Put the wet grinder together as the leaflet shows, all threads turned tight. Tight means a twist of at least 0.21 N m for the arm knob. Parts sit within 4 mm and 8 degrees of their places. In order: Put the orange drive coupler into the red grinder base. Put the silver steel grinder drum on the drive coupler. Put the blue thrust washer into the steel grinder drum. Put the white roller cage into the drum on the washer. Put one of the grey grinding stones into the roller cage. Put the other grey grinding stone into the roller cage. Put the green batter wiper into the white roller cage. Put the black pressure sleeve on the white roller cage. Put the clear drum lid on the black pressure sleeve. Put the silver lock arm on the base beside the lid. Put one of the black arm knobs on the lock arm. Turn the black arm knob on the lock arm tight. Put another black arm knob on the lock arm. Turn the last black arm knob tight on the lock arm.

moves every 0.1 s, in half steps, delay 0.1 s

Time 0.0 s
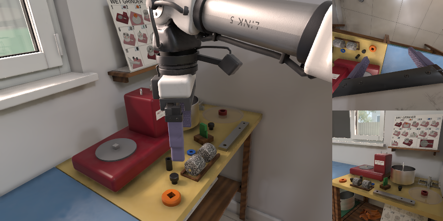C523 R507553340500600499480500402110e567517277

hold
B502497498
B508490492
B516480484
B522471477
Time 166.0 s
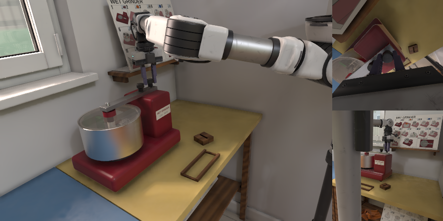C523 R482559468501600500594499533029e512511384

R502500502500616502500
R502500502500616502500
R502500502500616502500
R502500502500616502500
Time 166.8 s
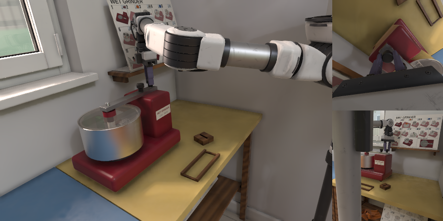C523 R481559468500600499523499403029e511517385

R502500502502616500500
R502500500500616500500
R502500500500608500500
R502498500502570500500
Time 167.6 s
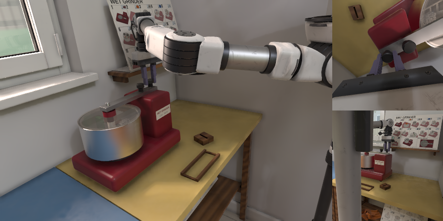C523 R481559468500600500421500439029e511519385

hold
hold
hold
R500500500500492500500
R500502500500454500500
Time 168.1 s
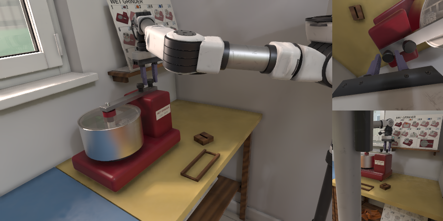C523 R482559468500600500421500438039e511519385

R500502500500412500500
R500500500500388500500
R500498500502384500500
R500500500502384500500
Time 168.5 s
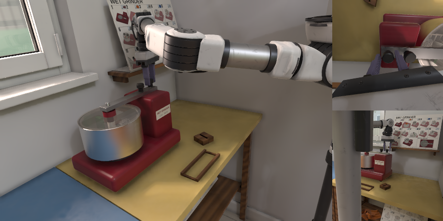C523 R482559469500600500473499404039e511518385

R500500500500384498500
R500500500500384498500
R500500500500384500500e500498502
R500500500500384500500
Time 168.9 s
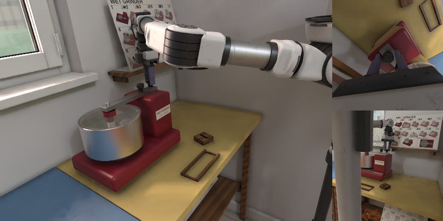C523 R482559469500600500553500415039e511516385

R500500500502386500500
R498500500502386500500
R500500500500384500500
R500500500500384498500
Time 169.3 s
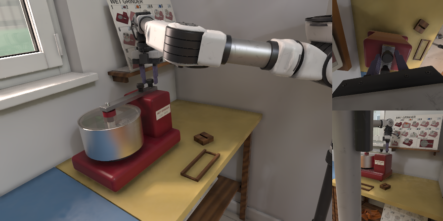C523 R482559468500600500598500482039e512515384

R500498500500384500500
R500500498500384500500
R500500500500384500500
R500500500502384500500
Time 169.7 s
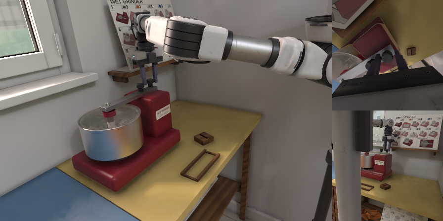C523 R482559468500600500579500561039e512511384

R500500500502384500500
R500500500500384500500
R500498500500384498500
R500500500500386500500
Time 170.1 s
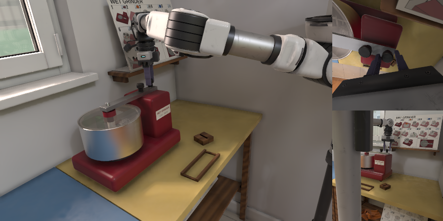C523 R482559468500600500507500600039e513508384

R498500500500386500500
R500500500500384500500
R500500500502392500500
R500498500500430500500
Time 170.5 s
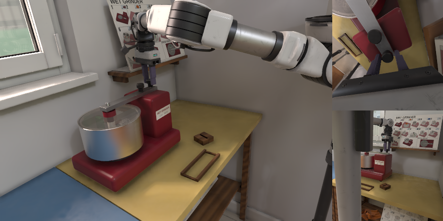C523 R482559468500600500431500573039e515504384

hold
R500500500
R500502500500500500479
R500500500
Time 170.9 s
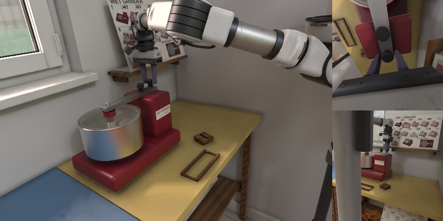C523 R482559468500600500418500557039e515502385

hold
hold
hold
hold
R500500500500508500500
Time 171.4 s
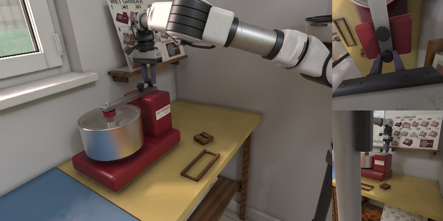C523 R482559468500600500418500557029e515502385

R500500500500548500500
R500500500500590500500
R500500500500610500500
R500500500500614500500
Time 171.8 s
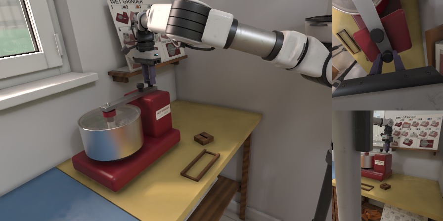C523 R482559468500600500440500580029e515503384

R500500500500616500500
R500500500500616500500
R500500500500616500500
R502500500500616500500
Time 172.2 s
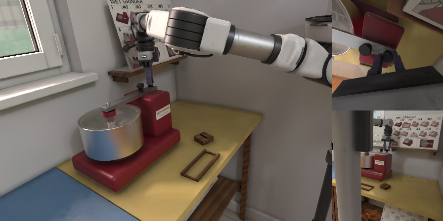C523 R482559468500600500519500598029e513508384

R502500500500616502500
R502500500500616502500
R500500500500616500500
R500500500500616500500
